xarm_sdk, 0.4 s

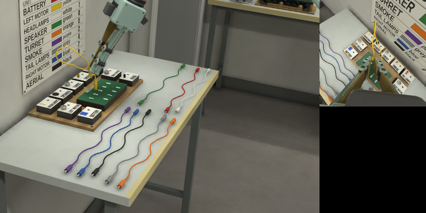R 995 -273 916, 35 27 -90, 64 -77 2, 11. Camera 310 1178 1577, 27 -86 -44, -94 -34 8
arm.set_servo_cartesian([994.8, -273.0, 915.6, 178.8, -26.1, 40.1])
arm.set_gripper_position(51)

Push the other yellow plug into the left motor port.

arm.set_servo_cartesian([1006.7, -195.7, 903.1, 179.3, -39.0, 32.9])
arm.set_gripper_position(1)
